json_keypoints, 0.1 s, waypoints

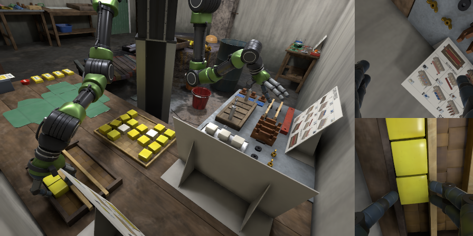R 695 -296 45, 0 0 -100, -76 65 0, 46, tips 0 -33 146, 12 31 147, -12 31 147. L 416 547 287, 61 56 -56, -77 25 -59, 126, tips 0 75 145, 12 -74 147, -12 -74 147. Base. Camera 1061 21 622, -80 12 -58, 7 99 11
{"right": {"points": [695.4, -296.3, 165.3, 720.3, -318.0, 45.3, 670.0, -274.5, 45.4], "thumb": [0.0, -32.7, 145.5], "index": [11.5, 30.6, 146.9], "middle": [-11.5, 31.3, 146.9]}, "left": {"points": [342.6, 480.2, 354.4, 359.4, 565.7, 244.2, 472.0, 529.1, 329.9], "thumb": [0.0, 75.2, 145.4], "index": [11.5, -74.0, 146.5], "middle": [-11.5, -74.0, 146.5]}, "base": [0.0, 0.0, 0.000]}

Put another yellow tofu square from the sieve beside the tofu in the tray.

{"right": {"points": [695.4, -296.4, 185.3, 720.8, -318.4, 65.3, 669.5, -274.1, 65.4], "thumb": [0.0, -33.4, 145.5], "index": [11.5, 30.6, 146.8], "middle": [-11.5, 31.3, 146.8]}, "left": {"points": [342.4, 480.8, 355.1, 358.9, 565.8, 244.5, 471.7, 529.6, 330.0], "index": [11.5, -74.1, 146.5], "middle": [-11.5, -74.1, 146.5]}, "base": [-0.1, -0.1, 0.000]}
